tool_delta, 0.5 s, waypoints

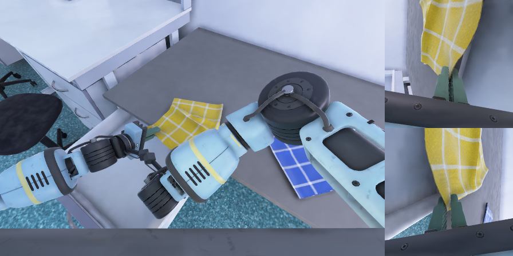R 2 502 251, 35 57 74, 23 -82 52, 9. L -130 504 345, 54 48 69, -29 88 -38, 4. Base. Head 0 54. Camera 1266, 0 81 58, 100 0 0

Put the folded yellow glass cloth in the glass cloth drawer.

R489686434548502513495 L495309450441503490502 B500500500
